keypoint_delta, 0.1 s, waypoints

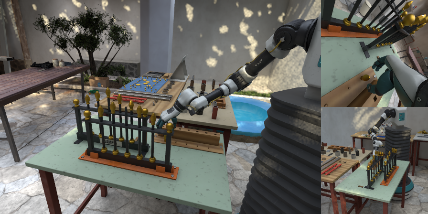R 54 501 903, -5 98 19, -96 1 -28, 49, tips 15 15 124, 24 79 125, 6 79 125, -10 40 66, -21 39 60. Base. Camera 585, 1 38 93, 100 -4 0

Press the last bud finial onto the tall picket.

R500506503504501502495501500t500500500l499500499 B500500500
